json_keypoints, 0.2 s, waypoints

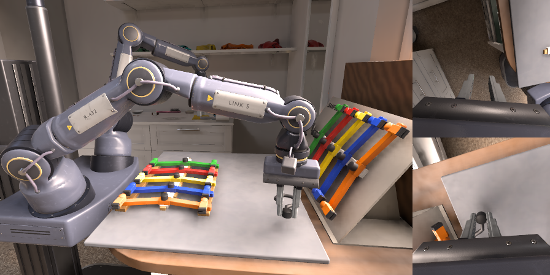R 663 -201 874, 0 0 -100, -98 17 0, 21. L 380 429 985, 0 0 -100, -34 -94 0, 30. Base. Camera 544 -708 1190, -12 95 -27, 99 12 -2
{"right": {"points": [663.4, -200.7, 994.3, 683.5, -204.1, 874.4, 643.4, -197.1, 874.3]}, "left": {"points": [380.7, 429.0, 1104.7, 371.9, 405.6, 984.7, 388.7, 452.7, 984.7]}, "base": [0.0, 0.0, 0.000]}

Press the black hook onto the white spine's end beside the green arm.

{"right": {"points": [634.0, -163.2, 1007.7, 644.2, -164.9, 887.7, 624.5, -161.3, 887.7]}, "left": {"points": [380.5, 429.4, 1104.4, 371.7, 405.8, 984.4, 388.5, 453.0, 984.4]}, "base": [0.6, -0.3, 0.000]}
